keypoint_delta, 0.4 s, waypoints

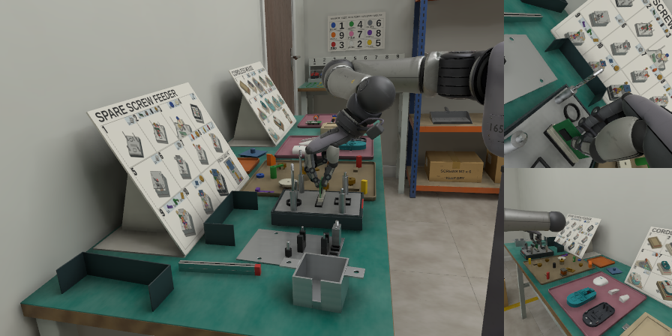R 123 291 799, -4 100 0, -98 -4 22, 0, tips 13 34 104, 20 44 105, 5 44 105, -9 36 47. Base. Camera 369, -2 30 95, 100 6 0

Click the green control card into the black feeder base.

R500502499499500502499500502t502513495i499494498m499493497r500500500 B500500500
